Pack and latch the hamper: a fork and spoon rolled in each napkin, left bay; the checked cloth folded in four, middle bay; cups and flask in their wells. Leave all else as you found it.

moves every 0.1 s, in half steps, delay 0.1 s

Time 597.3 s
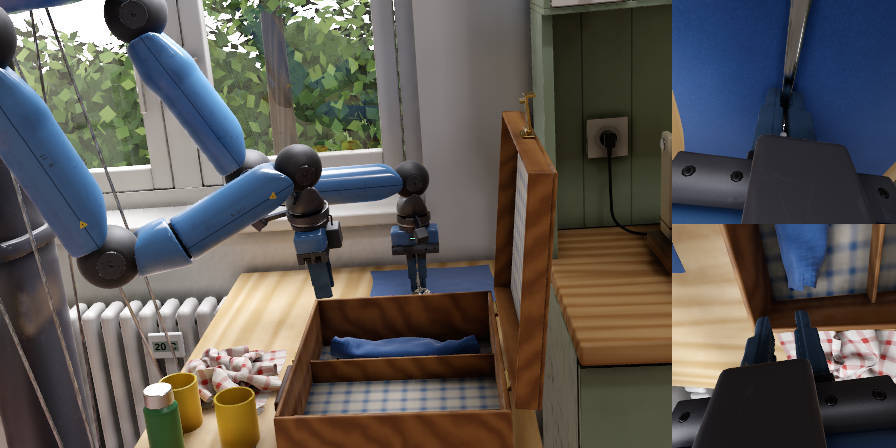C517 R483634594508598520491521403022e404599560 L527666669500600500599500490008e449594659

hold
L500500500500500500497
hold
hold
hold
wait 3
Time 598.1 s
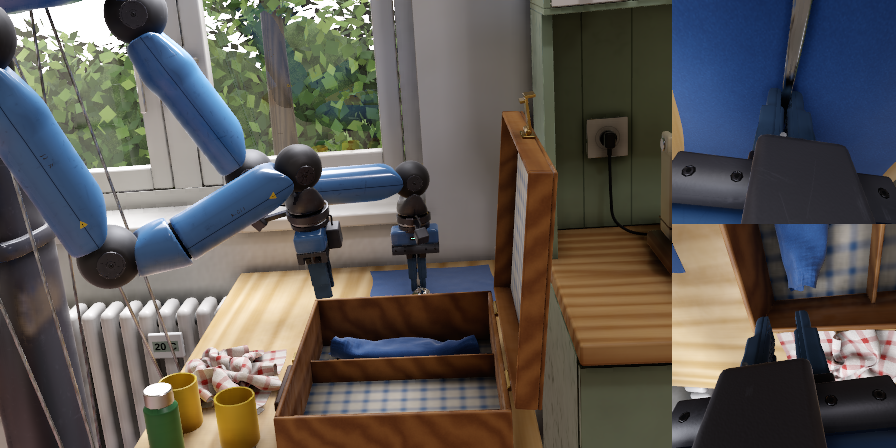C517 R483634594508598520491521403022e404599560 L527666669500600500599500490007e449594659

L500496500
L500494500
L500494504
L501496510
L501498512
L501500510
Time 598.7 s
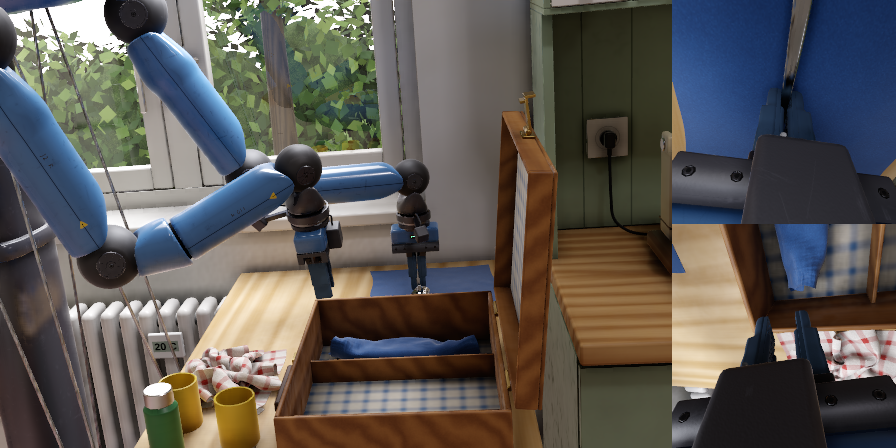C517 R483634594508598520491521403022e404599560 L527665670500600500599500490007e449594659

L500502506
L500504502
hold
hold
hold
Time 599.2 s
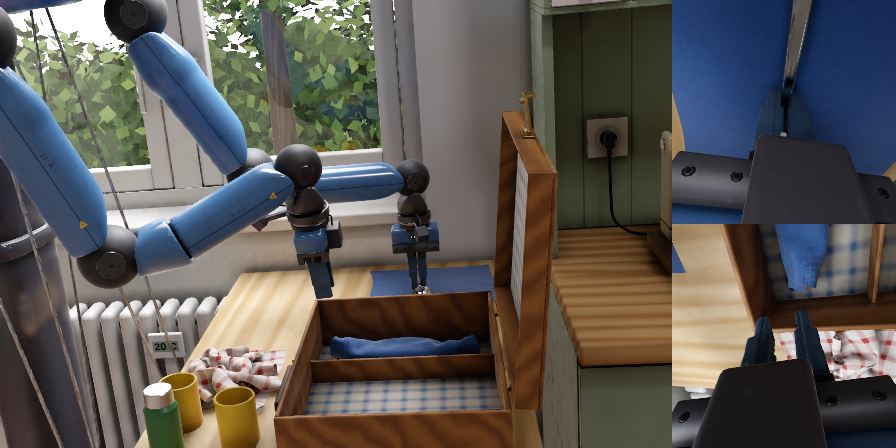C517 R483634594508598520491521403022e404599560 L527666672500600500599500490007e449594660

L498500500500500500529
hold
hold
hold
hold
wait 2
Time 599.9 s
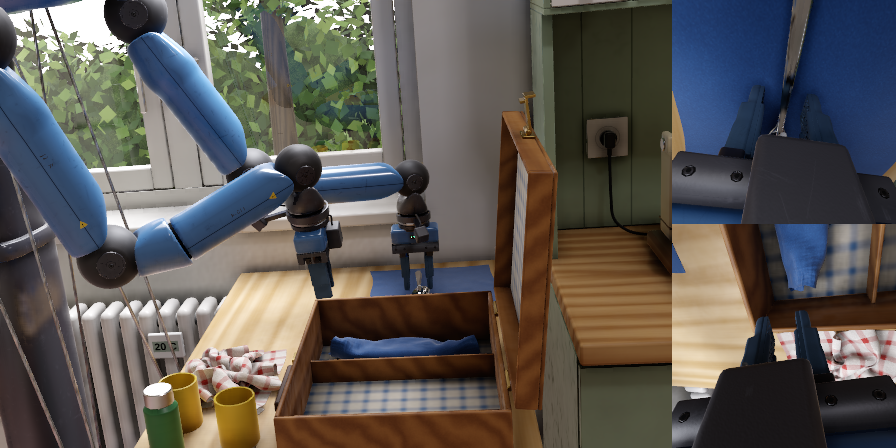C517 R483634594508598520491521403022e404599560 L527666672500600500599500490036e449594660

hold
L500496500
L500484500
L496470502500502500500
L485462515
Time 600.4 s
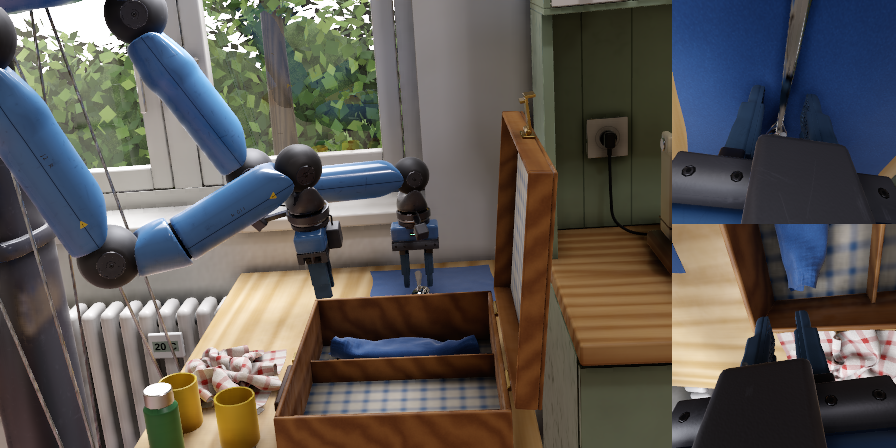C517 R483634594508598520491521403022e404599560 L527663672500600500599500490036e449594660

L472462530
L463472543
L456486552
L450498552
L448506552
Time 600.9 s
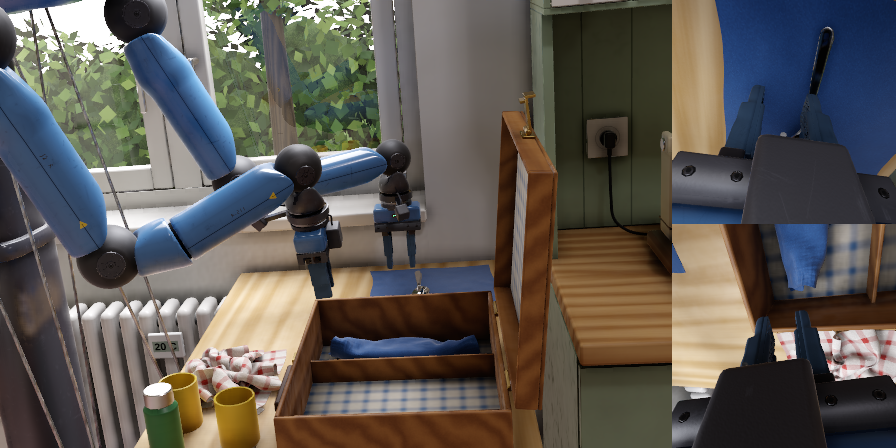C517 R483634594508598520491521403022e404599560 L518656682501600500599499489036e442597662

L450514548
L454520544
L463520533
L476516522
L489506511
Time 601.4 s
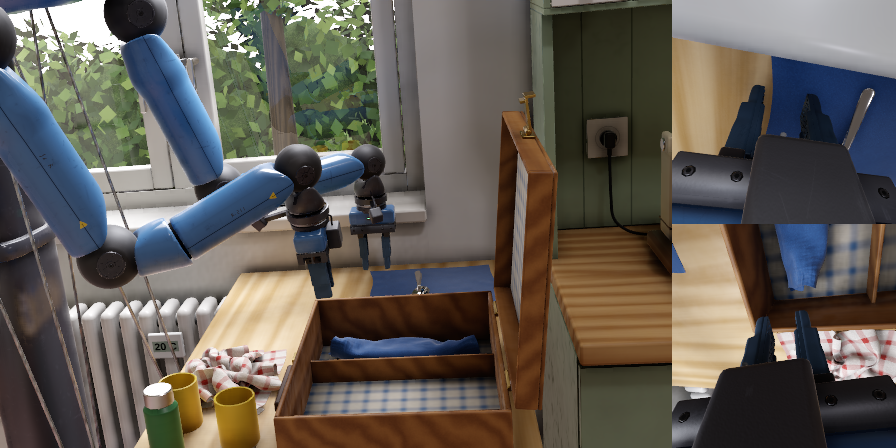C517 R483634594508598520491521403022e404599560 L506661694500600500599500489036e432600664

L496502502
hold
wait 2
L502500498
L503500494 B500500502
L505498492498502500500 B500500504
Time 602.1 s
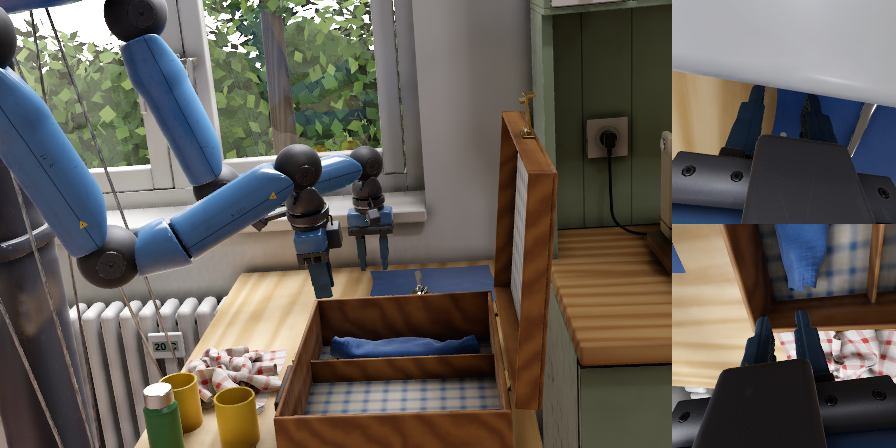C517 R483634594508598520491521403022e404599560 L506661694500600500599500489036e432601664

L505498490 B500500505
L509500487500504500500 B500500507
L511500483 B500500509
L512498481500504500500 B500500510
L514498479500506500500 B500500511
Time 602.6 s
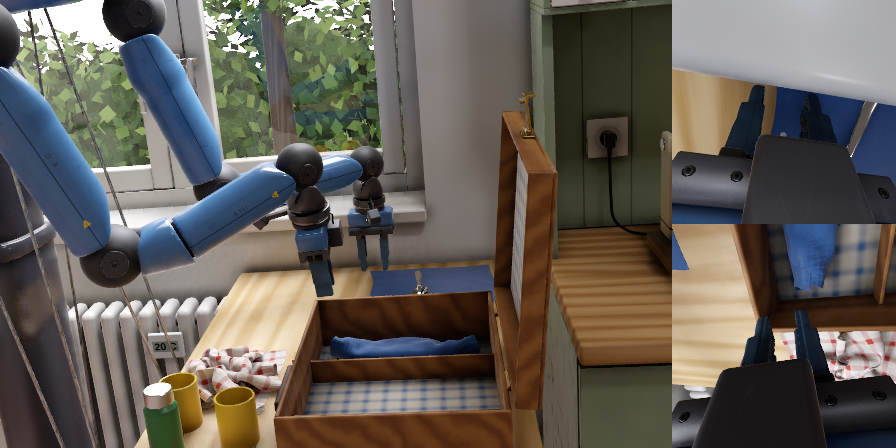C517 R483634597508598520493521402022e405599561 L506661694500600500599500489036e432600665

L516500475500506500500 B500500513
L516500473500504500500 B500500515
L518500470500506500500 B500500516
L520500470500508500500 B500500516
L521500466500508500500 B500500517
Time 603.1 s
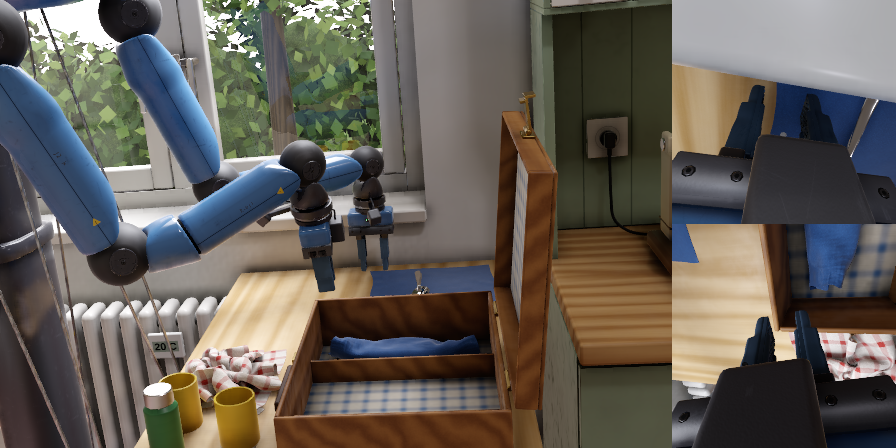C517 R483634603507598520498521402022e408599563 L506661694500600500599500489036e431600666

L521498464500506500500 B500500519
L523498462500508500500 B500500520
L525500460498508500500 B500500521
L525500460498508498500 B500500522
L525498460500510498500 B500500523
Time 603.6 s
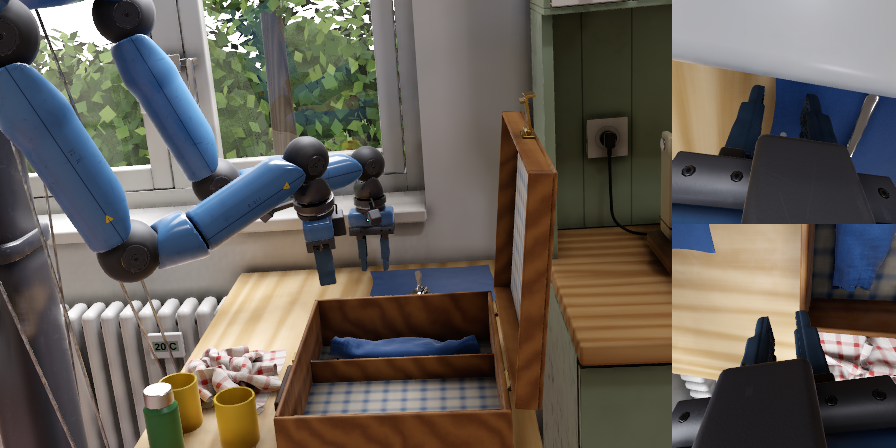C517 R484634611505598521506521402022e411599566 L506661694499600500599500489036e431599669

L527498458500510500500 B500500523
L526500456500508500500 B500500523
L528500453500508500500 B500500523
L526500454500510500500 B500500524
L528498455500510500500 B500500524
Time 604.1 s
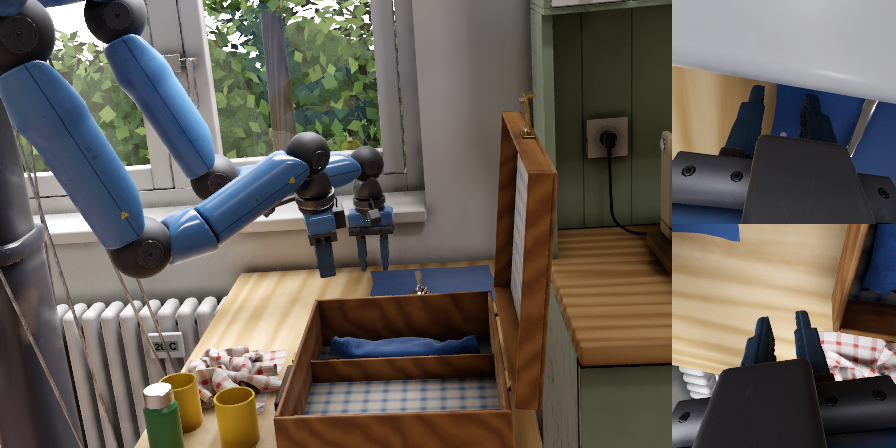C517 R483634621503598521514521403022e415599569 L506661694500600500599500489036e430597671

L528498455498510500500 B500500524
L528498455498510500500 B500500524
L526500454500510500500 B500500524
L526500454500510498500 B500500524
L526500456500510498500 B500500524
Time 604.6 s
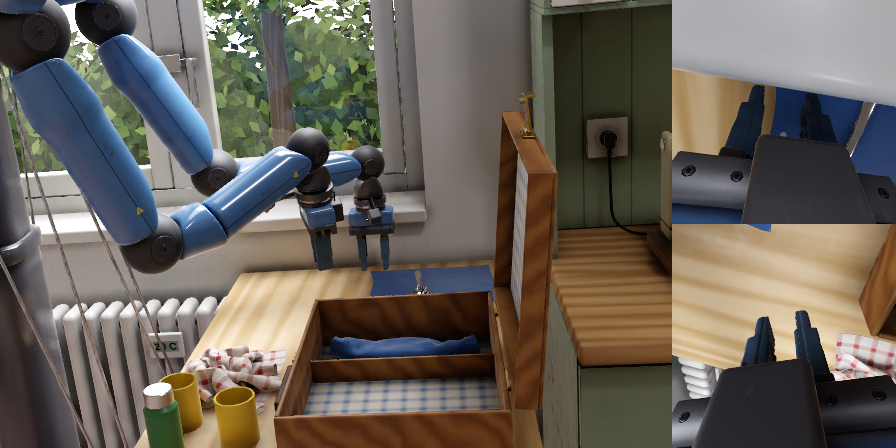C517 R481634631501598521523521405022e418599573 L506661694499600500599501489036e429595673

L527498458500508500500 B500500523
L527498460500508500500 B500500522
L525500460500508500500 B500500522
L523500460500508500500 B500500521
L523498462500508500500 B500500520
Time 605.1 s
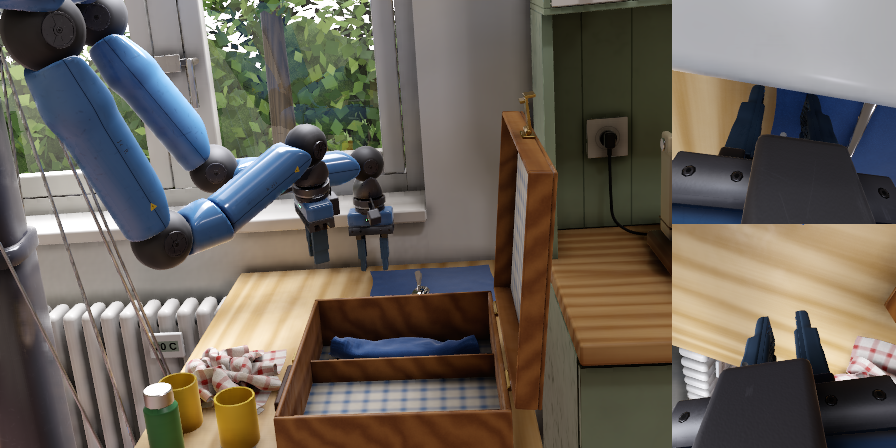C517 R479634641500598521531521407022e421599578 L506661694500600500599500489036e429593675

L521498464500508500500 B500500519
L521498466498508498500 B500500518
L519500468498506500500 B500500517
L518500470500506500500 B500500515
L518498474500506500500 B500500514
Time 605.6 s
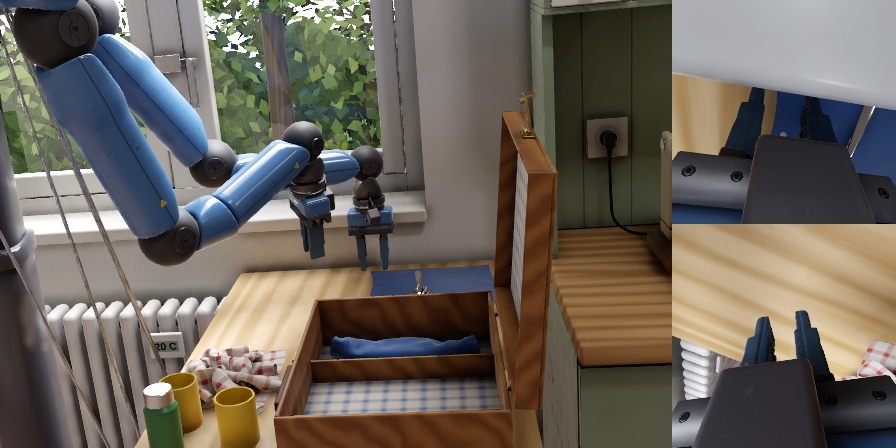C517 R476634648498598521538521410022e423599581 L505661694500600499599500489036e429591676

L516498477500506500500 B500500513
L512500477 B500500512
L510500481500504500500 B500500510
L511498485 B500500509
L509498487500504498500 B500500507
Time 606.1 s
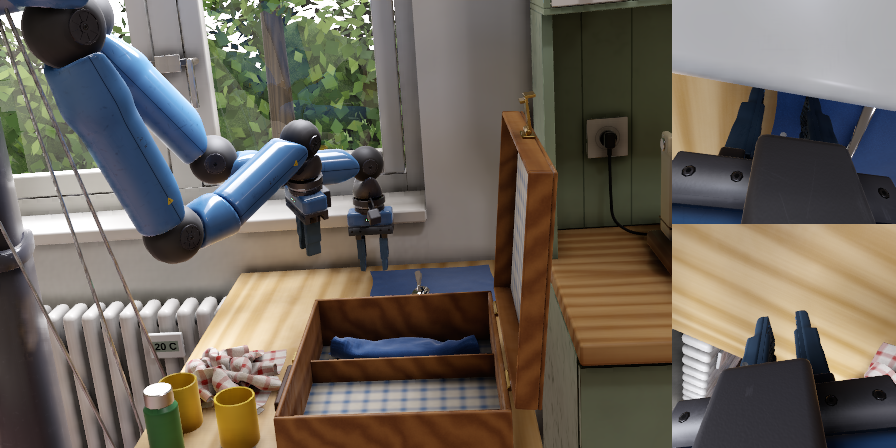C517 R474634653497598521542521412022e424599584 L505661695500600500599500489036e429589677

L505500490 B500500506
L503500492 B500500504
hold
L502500498
hold
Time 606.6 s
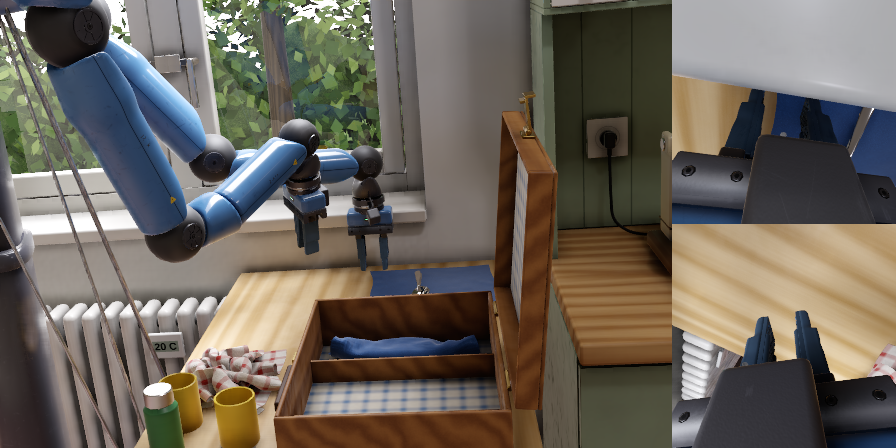C517 R473634655497598521544521413022e425599585 L506661695500600500599500489036e429588677

hold
R500500500500498500514
R506504498498492498500
R516508495496486494500
R525512492495478492500
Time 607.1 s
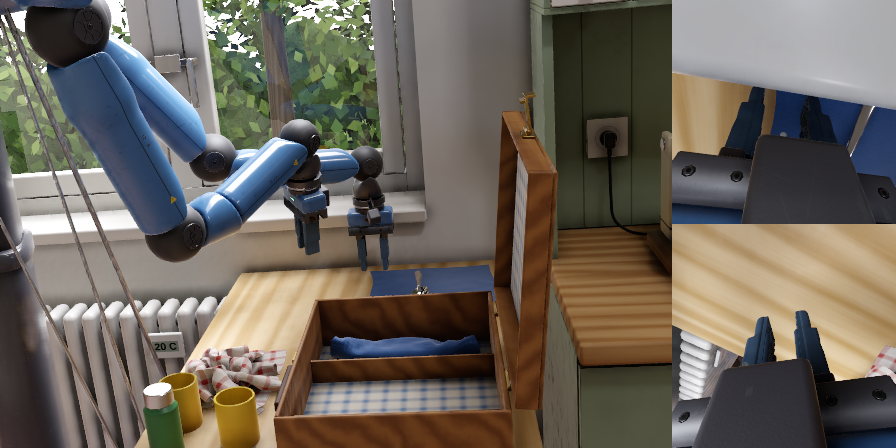C517 R474634655496598521546520414022e425599585 L506661694500600500599500489036e429588677

R531518491493470491500
R533524491493466491500 L500502500
R533526491493466493500
R536526493491466493500
R536528493491466493500 L498500500
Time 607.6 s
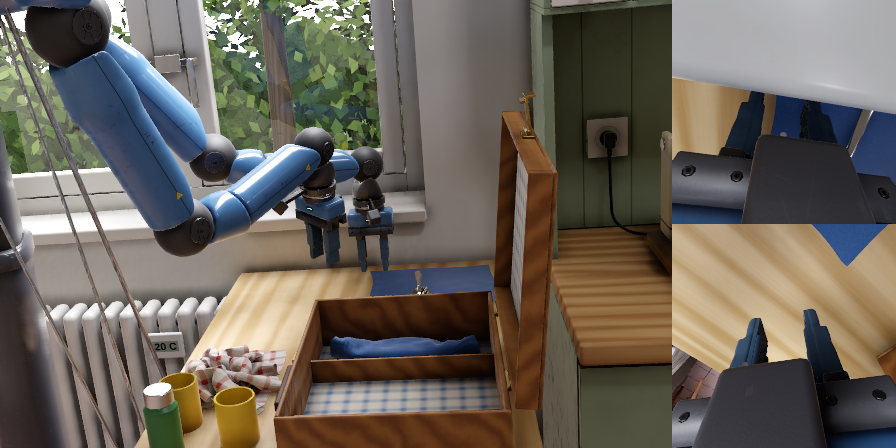C517 R482640653499599514569511429036e429597587 L506662695500600500599500489036e429588677

R534532495494466495500 L498502500
R534532495492466495500
R534532495492466497500 L500502500
R534532497492464499500 L500502500
R534534499492464499500 L500502500
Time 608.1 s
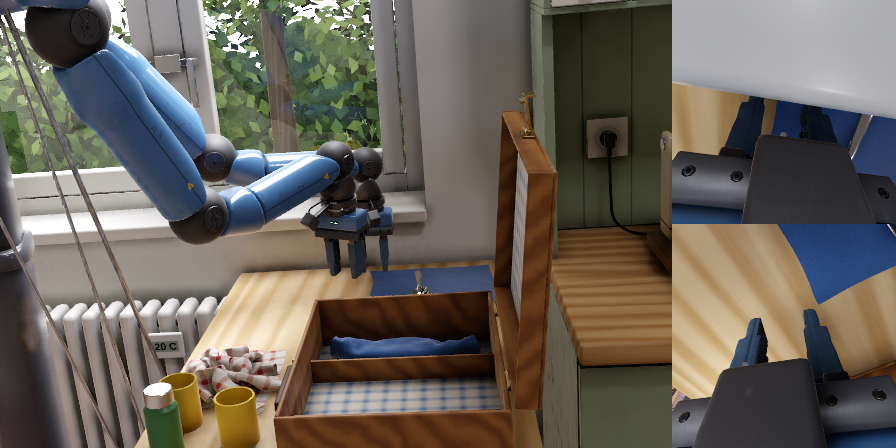C517 R492649651500600506589503455036e435593591 L506662695500600500599500489036e429588677

R532538501494466499500 L500504500
R530548503496468498500 L500508500
R526556504496470498500 L500510500
R516548503498480498500 L500512500
R508534501500490500500 L500512500
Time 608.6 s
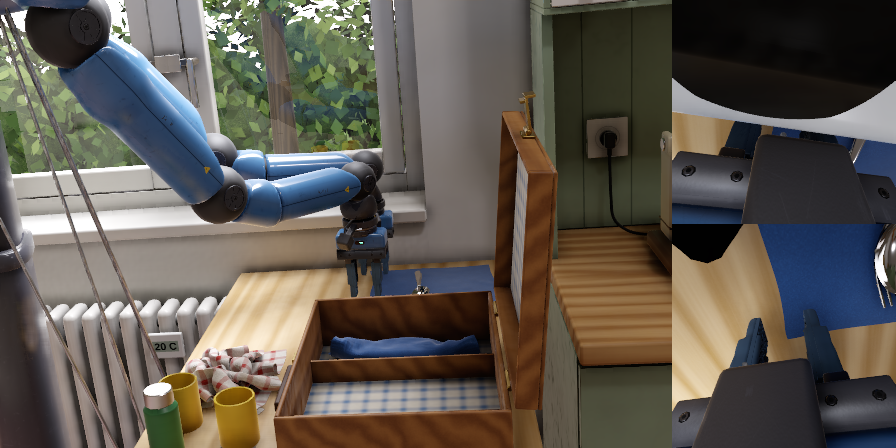C517 R500661651500600500599500485036e443587598 L506664695500600500599500489036e429588677

R502518500 L500508498
hold
hold
hold
hold
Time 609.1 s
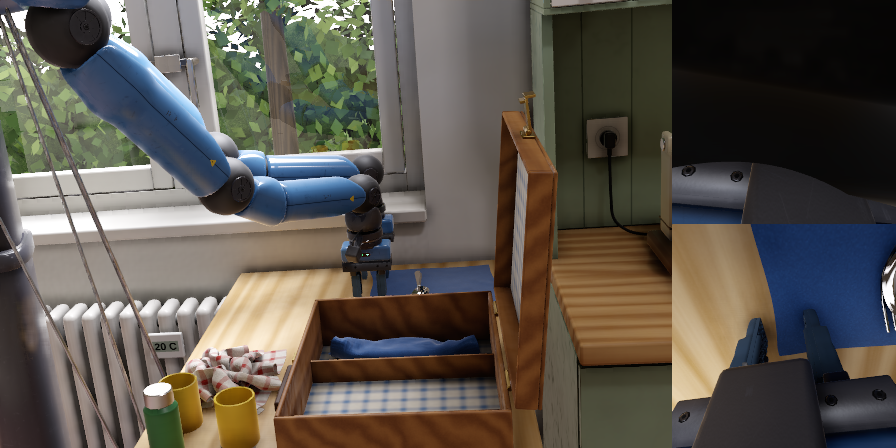C517 R502666652500600500599500490036e445585599 L506666694500600500599500489036e430587677

hold
L498500502
hold
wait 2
R500500500 L500500500
R500502500 L500502500
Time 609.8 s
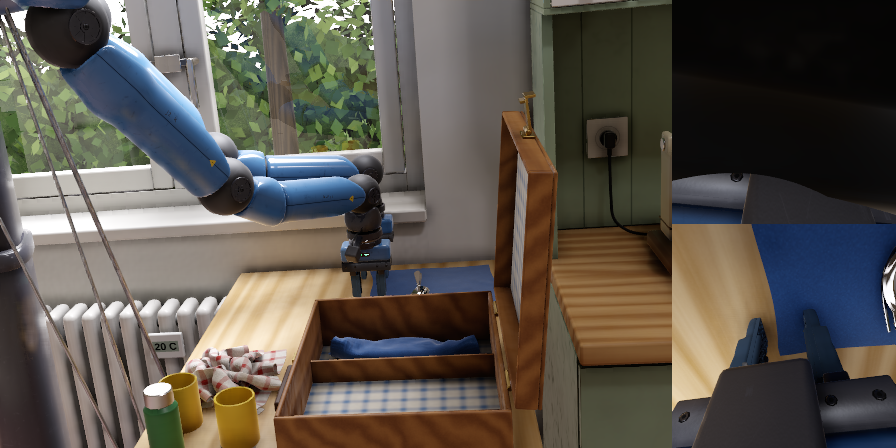C517 R501666652500600500599500490036e445585599 L505666695500600500599500489036e430588678

R500504500 L500502500
L500502500
R500502500 L500502500
L500502500
R500502500 L500504500
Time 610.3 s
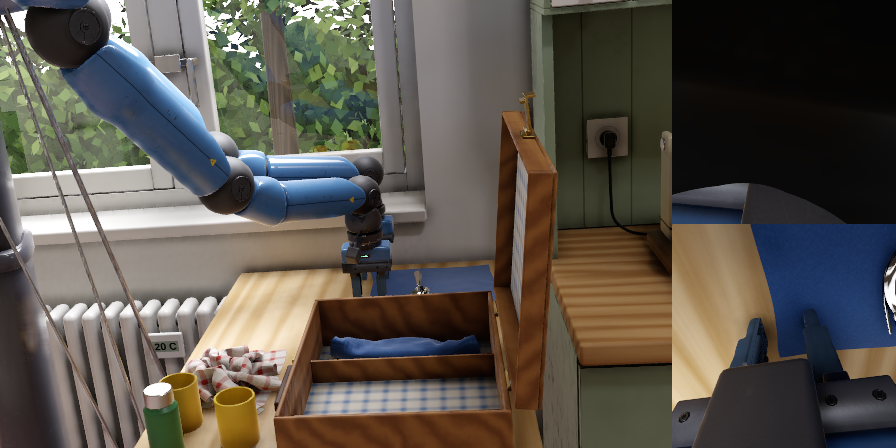C517 R501667652500600500599500490036e446585600 L506667695500600500599500489036e430587678

R500504500 L500504500500500502500
hold
R500504500500500500500
hold
hold
R500504500500500500497 L498504500500500500497
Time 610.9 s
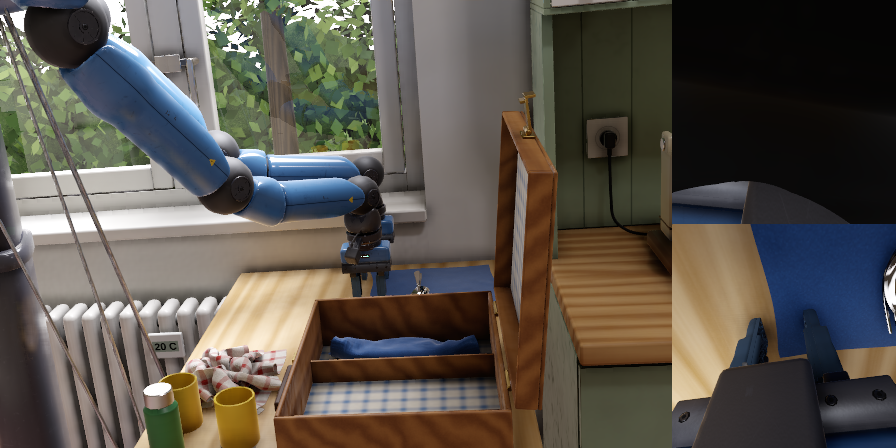C517 R501667652500600500599500490036e445585600 L506667695500600500599500489036e431587678

hold
hold
R500504500500500502497
L498504500500500502497
R498504500500500502497
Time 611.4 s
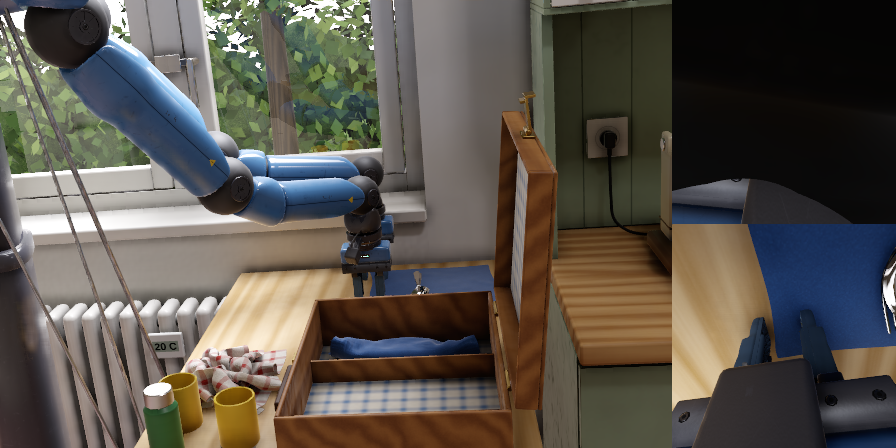C517 R502667652501600500599499489030e446585600 L506667695500600500599500489033e430587678

L498504500500500500497
R498504500500500500497
L498504500500500502497
R498506498500500502497 L498506500
L498506500500500502497
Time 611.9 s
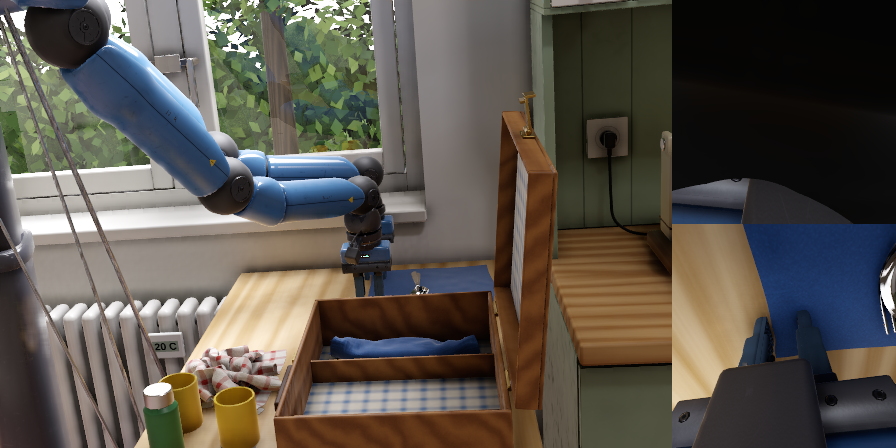C517 R502667652501600500599499489025e445585600 L506667695500600500599500489025e430587678

R498506498500500502497
L498506500500500500497
R498508500500500502497
L496508500500500502497
R498508498500500502497
